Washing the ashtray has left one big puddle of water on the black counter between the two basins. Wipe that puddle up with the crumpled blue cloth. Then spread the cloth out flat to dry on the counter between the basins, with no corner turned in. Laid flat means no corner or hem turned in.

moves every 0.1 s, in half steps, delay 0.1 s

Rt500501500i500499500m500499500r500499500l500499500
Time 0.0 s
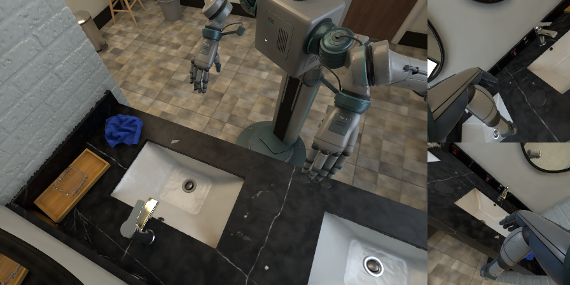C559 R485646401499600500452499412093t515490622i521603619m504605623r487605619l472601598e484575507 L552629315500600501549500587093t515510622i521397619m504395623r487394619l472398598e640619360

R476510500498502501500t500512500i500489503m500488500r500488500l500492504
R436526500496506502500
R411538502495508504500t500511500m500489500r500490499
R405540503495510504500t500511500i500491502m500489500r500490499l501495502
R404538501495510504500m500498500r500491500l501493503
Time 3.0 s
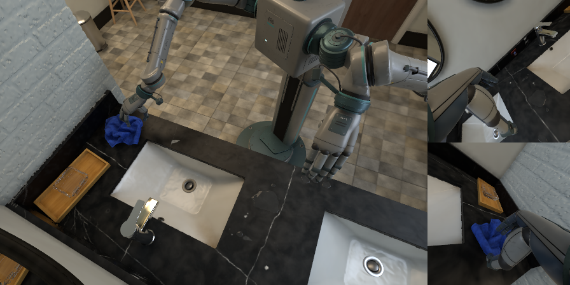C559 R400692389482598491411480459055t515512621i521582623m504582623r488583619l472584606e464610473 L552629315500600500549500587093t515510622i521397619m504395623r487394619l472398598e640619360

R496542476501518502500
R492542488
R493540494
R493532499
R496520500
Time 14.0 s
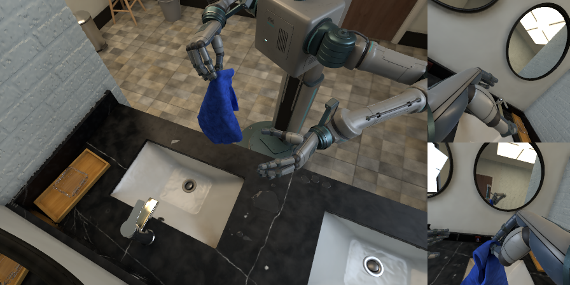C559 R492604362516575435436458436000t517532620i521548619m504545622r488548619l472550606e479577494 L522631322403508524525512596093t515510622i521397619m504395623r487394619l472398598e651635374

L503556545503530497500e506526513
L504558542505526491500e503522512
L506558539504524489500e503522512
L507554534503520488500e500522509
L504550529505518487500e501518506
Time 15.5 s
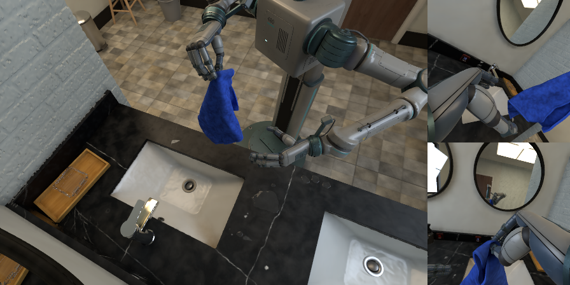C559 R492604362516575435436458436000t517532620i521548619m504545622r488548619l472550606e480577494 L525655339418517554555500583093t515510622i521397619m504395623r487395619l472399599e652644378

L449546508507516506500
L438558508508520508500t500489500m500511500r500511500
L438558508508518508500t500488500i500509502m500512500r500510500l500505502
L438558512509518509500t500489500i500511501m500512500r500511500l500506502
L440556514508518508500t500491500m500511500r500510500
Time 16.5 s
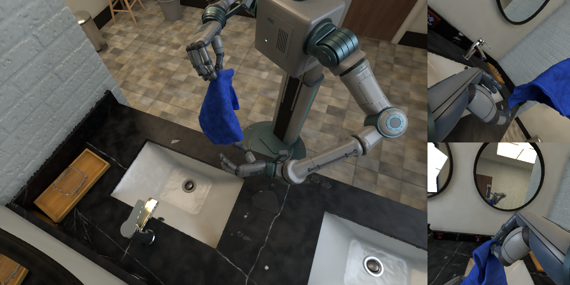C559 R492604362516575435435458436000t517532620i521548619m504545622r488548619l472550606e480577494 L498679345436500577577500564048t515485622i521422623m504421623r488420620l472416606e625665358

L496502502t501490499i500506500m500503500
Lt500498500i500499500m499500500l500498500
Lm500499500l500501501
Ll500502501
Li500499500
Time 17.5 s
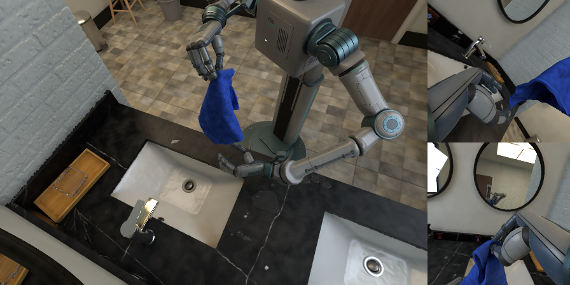C559 R492604362516575435436458436000t517532620i521548619m504545622r488548619l472550606e480577494 L496680346433500574574500567048t515484622i521421623m504421623r488420620l472419607e625666359

L457506541500470500500
L459504540500474500500
L466504533500484500500
L476502524e485522511
L479502522500498500500e484528518
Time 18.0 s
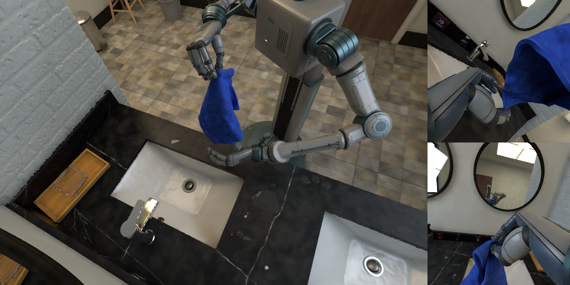C559 R492604362516575435436458436000t517532620i521548619m504545622r488548619l472550606e480577494 L486681355420500560560500580048t515484622i521421623m504421623r488420620l472419607e622675365

L481500522e483540532
L484500518e482542539
L488502512499498498500e485532531
Le493516514
hold
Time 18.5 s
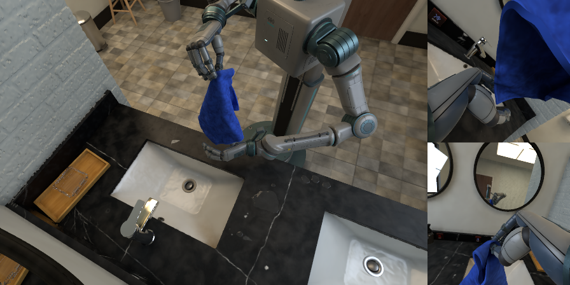C559 R492604362516575435436458436000t517532620i521548619m504545622r488548619l472550606e480577494 L482681359419500559559500581048t515484622i521421623m504421623r488420620l472419607e618684373

L500500500
hold
hold
hold
hold
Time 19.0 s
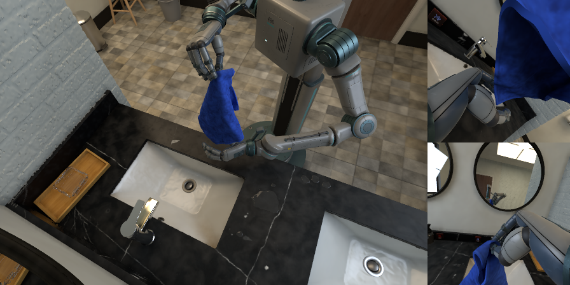C559 R492604362516575435436458436000t517532620i521548619m504545622r488548619l472550606e480577494 L482681359419500559559500581048t515484622i521421623m504421623r488420620l472419607e618684372

hold
hold
hold
hold
Lt500499500i500501500m500501500r500502500l500501500
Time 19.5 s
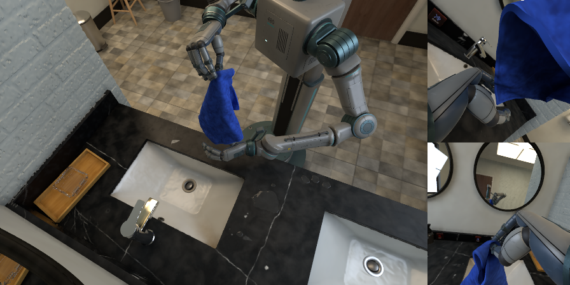C559 R492604362516575435436458436000t517532620i521548619m504545622r488548619l472550606e480577494 L482681359419500559559500581048t515484622i521421623m504421623r488420620l472419607e618684372

Lt500496500i500505500m500505500r500505500l500505501
Lr500505500l500504501
Lt500496500i500505500m500505500r500506500
Lt500496500i500506500m500505500r500506500l500505500
Lt500496500i500505500m500505500r500506500l500505500
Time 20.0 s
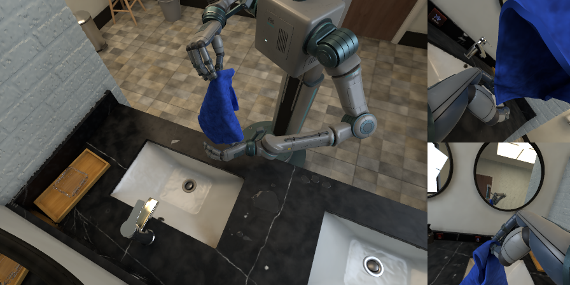C559 R492604362516575435436458436000t517532620i521548619m504545622r488548619l472550606e480577494 L482681359419500559559500581037t515479622i521428623m504427623r488428620l472425608e618684372

Lt500496500i500506500m500505500r500506500l500507500
Lt500495500i500506500m500505500r500506500l500508500
Lt500495500i500506500m500505500r500506500l500507500
Lt500495500i500506499m500505500r500506500l500506500
Lt500495500i500506499m500505500r500506500
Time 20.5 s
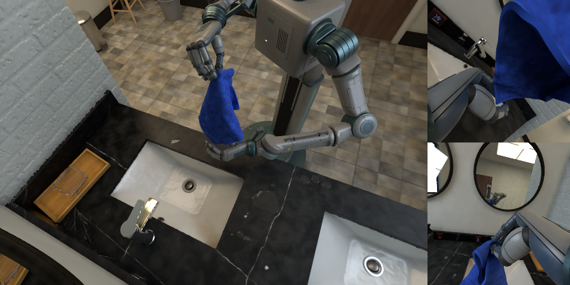C559 R492604362516575435436458436000t517532620i521548619m504545622r488548619l472550606e480577494 L482681359419500559559500581021t515472622i521437623m504435623r488437620l472435608e618684372

Lt500495500m500505500r500506500l500504500
Lt500495500m500505500r500506500
Lt500494500i500503500m500505500r500506500l500503500
Lt500495500i500504499m500505500r500506499l500503500
Lt500494500i500504499m500505500r500506499l500503500
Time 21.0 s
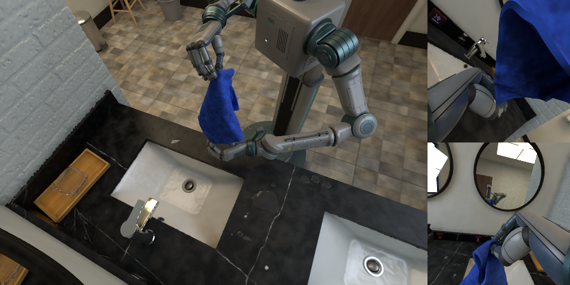C559 R492604362516575435436458436000t517532620i521548619m504545622r488548619l472550606e480577494 L482681359419500559559500581007t515464622i521443622m504443623r488447620l472440608e618684372

Lt500494500i500504499m500505500r500506500l500503500
Lt500494500m500505500l500503500
Lt500494500i500503499m500505500l500504499
Lt500493499i500504499m500506500l500505499
Lt500492499l500504499
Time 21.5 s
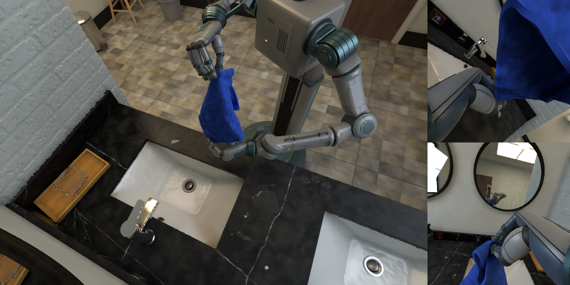C559 R492604362516575435436458436000t517532620i521548619m504545622r488548619l472550606e480577494 L482681359419500559559500581000t515460624i521446621m504448624r488453620l472446607e618684372

Lt500497498l500499500
Li500505498l500503500
hold
Lt501486495i499504499m500505497
Lt503471487i498511496m501509495
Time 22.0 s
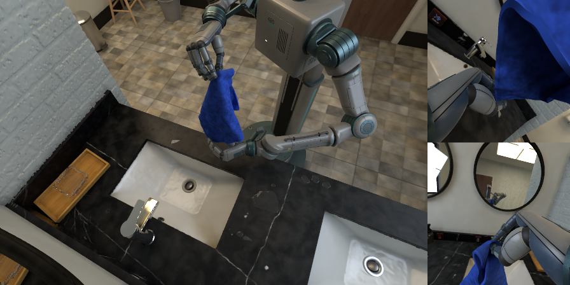C559 R492604362516575435436458436000t517532620i521548619m504545622r488548619l472550606e480577494 L482681359419500559559500581000t515462623i522448620m504450624r488453620l472450606e618684372

Lt506460477i498518492m502513493
R500504500 L514480487496502495500t506459474i499520491m502514492
R500512500 L533448466489504485500
R502516499 L547428453484506479500
R502516499 L549422452482506480500
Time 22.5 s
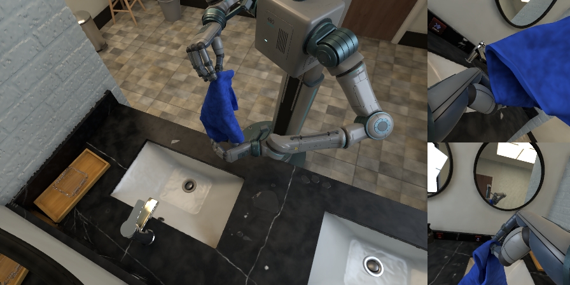C559 R492606362516575435436458436000t517532620i521548619m504545622r488548619l472550606e479578494 L489672352421512561561500579000t515460623i520447620m504451624r488453620l472450606e626664358

R500518500 L546420460482506480500e536392473
R498516501 L542422462482506480500e531434497
R498516501 L542422462482506480500e524460505
R500518500 L543418463481506478500e515478504
R502520499 L540414467480506476500
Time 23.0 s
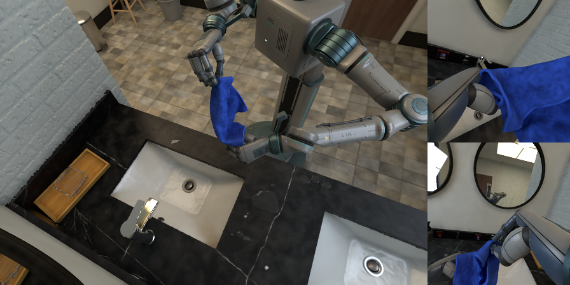C559 R492611362516575435436458436000t517532620i521548619m504545622r488548619l472550606e478579493 L500651342430537561566501575000t515460623i520447620m504451624r488453620l472450606e633646355

R500520500 L537408470479508477500
R500518500 L532412479479508477500
R500518500 L529416481481506478500
R500516500 L522434486486506482500
R500510500 L516454491488504488500
